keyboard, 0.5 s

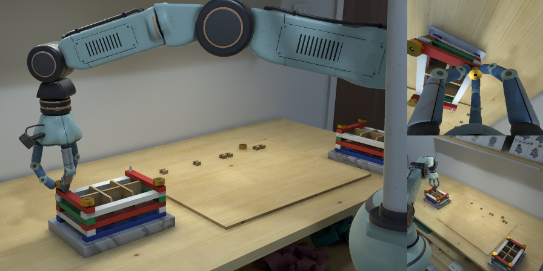R -290 403 1012, 0 100 0, -60 0 80, 20, tips 0 -18 146, 16 9 146, -15 11 146. Base. Camera 514, 0 28 96, 100 -1 0

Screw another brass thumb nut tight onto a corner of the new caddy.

> e64 x15 index -1 0 -1
